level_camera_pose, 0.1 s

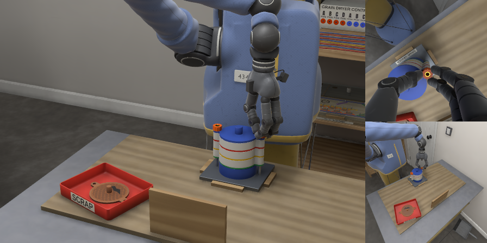R 210 703 1510, 0 100 -1, 47 0 -88, 12, tips 0 -18 176, 15 20 178, -15 14 176. Base. Camera 874, 0 41 91, 100 1 0
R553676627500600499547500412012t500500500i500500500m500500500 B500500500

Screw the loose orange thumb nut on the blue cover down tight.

R553676627500600499530499405000t500514494i500487495m500496499
